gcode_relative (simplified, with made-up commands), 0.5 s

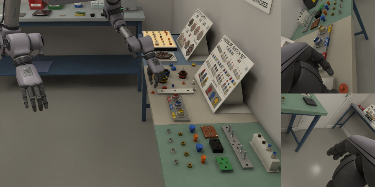R 350 -300 213, 0 0 -100, 100 0 0, 96, tips 15 -12 123, 26 105 124, 5 106 125, -16 106 122, -40 102 103. L 238 334 57, 0 0 -100, -100 -1 0, 15, tips 15 -26 124, 22 -68 126, 5 -43 74, -11 -40 66, -27 -38 59. Base. Camera 1361 -521 781, -72 49 -49, 56 83 1

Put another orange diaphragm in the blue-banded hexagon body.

T2 G91 G1 X0.3 Y0.0 Z-15.2 A0.1 B-0.1 C-0.2 S8.5
T2 M100 (thumb) 0.1 -3.7 0.1
T2 M100 (index) -0.8 5.6 0.0
